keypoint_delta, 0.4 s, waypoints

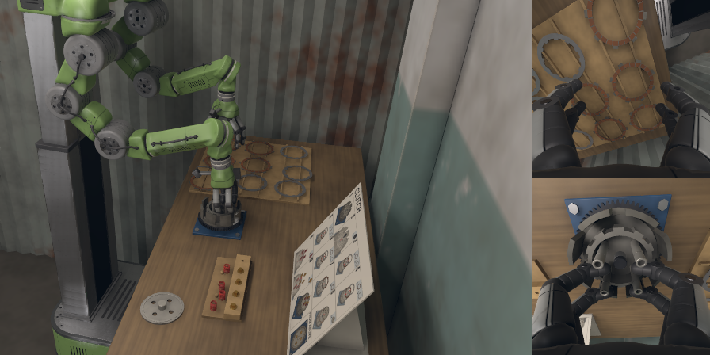R -47 920 1348, 16 99 0, 10 -1 99, 25, tips 18 -21 131, 18 21 131, -18 19 130, -18 -19 130. L -83 853 1681, 0 100 0, -86 0 51, 111, tips 18 63 147, 18 -63 147, -18 -63 147, -18 63 147. Base. Camera 975, 4 51 86, 100 -8 0

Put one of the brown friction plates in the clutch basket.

R500480499501500504500500495t500501500m500501501r500500500 L497505494492500504510500494t500507500i500493500m500494500r500506500 B500500500
